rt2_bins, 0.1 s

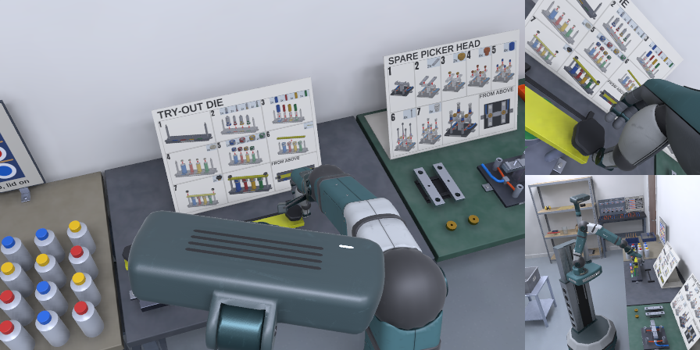R 470 341 186, 0 -1 -100, 78 62 -1, 39, tips 12 19 124, 21 73 125, 4 73 125. Base. Camera -201 77 1166, 56 30 -77, 46 -89 -1

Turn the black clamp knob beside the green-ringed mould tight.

0 117 142 128 129 128 135 150 128 128 128 128 128 128 128 128 128 128 128 128
